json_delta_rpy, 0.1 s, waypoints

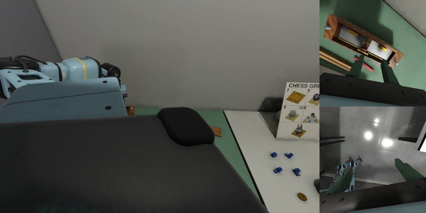R 350 -508 434, 0 0 -100, 0 -100 0, 110. L 67 704 130, 0 1 -100, 100 -5 0, 44. Base. Head 70 40. Camera 78 80 624, 26 72 -64, 94 -34 0

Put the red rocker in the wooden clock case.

{"right": {"position": {"x": -0.9, "y": 0.1, "z": 0.9}, "rotation": {"roll": 0.0, "pitch": 0.1, "yaw": 0.0}}, "left": {"position": {"x": -21.3, "y": -29.9, "z": 5.8}, "rotation": {"roll": -0.4, "pitch": 0.0, "yaw": 17.5}}, "base": {"forward": -0.2, "left": 0.1, "turn_left": 0.0}, "head": {"pan": -0.2, "tilt": 0.0}}
